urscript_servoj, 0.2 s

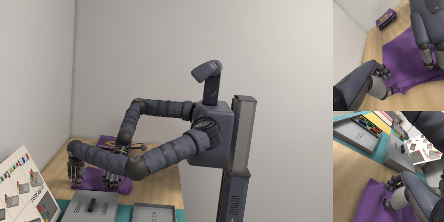R joints 89 11 -107 98 76 -36 17, 437 134 827, 0 0 -100, 21 98 0, 27, tips 15 26 124, 21 68 125, 4 68 125, -13 68 122, -28 71 109. L joints 67 35 -68 72 98 -67 -52, 604 141 826, 0 0 -100, -18 98 0, 27, tips 15 -26 124, 21 -67 125, 4 -68 125, -13 -68 121, -27 -70 109. Torso joints 625. Base. Camera 228 1734 1536, 1 -98 -21, -100 -3 9
servoj([1.5595, 0.1844, -1.8756, 1.7094, 1.3299, -0.6362, 0.2910]) # right
rq_move(182) # right
set_thumb([0.015, 0.026, 0.124]) # right
set_index([0.021, 0.068, 0.125]) # right
set_middle([0.004, 0.068, 0.125]) # right
set_ring([-0.013, 0.068, 0.122]) # right
set_little([-0.028, 0.071, 0.109]) # right
servoj([1.1665, 0.6153, -1.1952, 1.2587, 1.7150, -1.1637, -0.9097]) # left
rq_move(184) # left
set_thumb([0.015, -0.026, 0.124]) # left
set_index([0.021, -0.067, 0.125]) # left
set_middle([0.004, -0.068, 0.125]) # left
set_ring([-0.013, -0.068, 0.121]) # left
set_little([-0.027, -0.070, 0.109]) # left
set_torso([0.625])
set_base([0.000, 0.000, 0.0000])

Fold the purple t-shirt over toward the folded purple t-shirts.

servoj([1.5568, 0.1846, -1.8768, 1.7092, 1.3263, -0.6347, 0.2919]) # right
rq_move(181) # right
set_thumb([0.015, 0.025, 0.124]) # right
servoj([1.1638, 0.6139, -1.1956, 1.2563, 1.7135, -1.1619, -0.9115]) # left
rq_move(183) # left
set_thumb([0.015, -0.026, 0.125]) # left
set_ring([-0.013, -0.068, 0.122]) # left
set_base([0.000, 0.000, -0.0001])
